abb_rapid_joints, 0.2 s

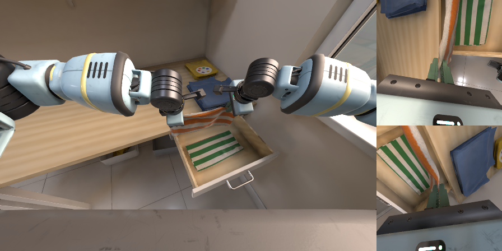R joints 115 42 -89 110 66 -78 -27, 564 -166 945, 44 6 -90, 89 12 44, 4. L joints 124 22 -98 110 68 -79 7, 518 38 943, 43 -5 -90, -90 -11 -43, 9. Torso joints 405. Base. Head 0 52. Camera 190 0 1303, 62 0 -78, 0 -100 0
T_ROB_R: MoveAbsJ [115.3,42.0,-88.8,110.3,65.9,-78.1,-26.9], vmax, fine, tool0;
T_ROB_R: g_MoveTo 3.6;
T_ROB_L: MoveAbsJ [123.6,22.3,-98.5,110.0,67.8,-79.0,6.9], vmax, fine, tool0;
T_ROB_L: g_MoveTo 8.6;
Set_torso [404.6];
Set_base [0.0,0.0,0.0];
Set_head [0.0,51.5];

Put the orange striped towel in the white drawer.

T_ROB_R: MoveAbsJ [114.6,44.7,-88.6,107.2,67.4,-74.3,-35.6], vmax, fine, tool0;
T_ROB_R: g_MoveTo 6.3;
T_ROB_L: MoveAbsJ [123.7,17.0,-99.3,106.5,67.5,-80.1,11.7], vmax, fine, tool0;
T_ROB_L: g_MoveTo 6.0;
